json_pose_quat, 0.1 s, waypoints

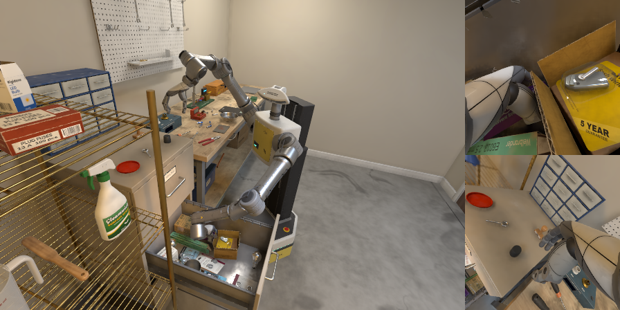R 653 -29 1187, 0 0 -100, 94 -34 1, 58, tips 13 14 134, 25 88 136, 6 88 136, -12 88 131. L 524 212 435, -23 8 -97, 53 84 -6, 12, tips 17 -39 130, 25 -71 133, 6 -64 132, -10 -69 128. Camera 887 1085 1578, -40 -77 -49, -90 42 6
{"right": {"position": [0.653, -0.029, 1.187], "rotation": [0.003, 0.819, 0.574, 0.001], "gripper": 0.058, "thumb": [0.013, 0.014, 0.134], "index": [0.025, 0.088, 0.136], "middle": [0.006, 0.088, 0.136], "ring": [-0.012, 0.088, 0.131]}, "left": {"position": [0.524, 0.212, 0.435], "rotation": [0.124, -0.280, -0.952, -0.007], "gripper": 0.012, "thumb": [0.017, -0.039, 0.130], "index": [0.025, -0.071, 0.133], "middle": [0.006, -0.064, 0.132], "ring": [-0.010, -0.069, 0.128]}}

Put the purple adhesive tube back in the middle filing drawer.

{"right": {"position": [0.652, -0.030, 1.187], "rotation": [0.003, 0.819, 0.574, 0.003]}, "left": {"position": [0.523, 0.209, 0.436], "rotation": [0.123, -0.288, -0.949, -0.010], "gripper": 0.000, "thumb": [0.009, -0.066, 0.119], "index": [0.023, -0.052, 0.127], "middle": [0.006, -0.062, 0.131], "ring": [-0.010, -0.069, 0.129]}}
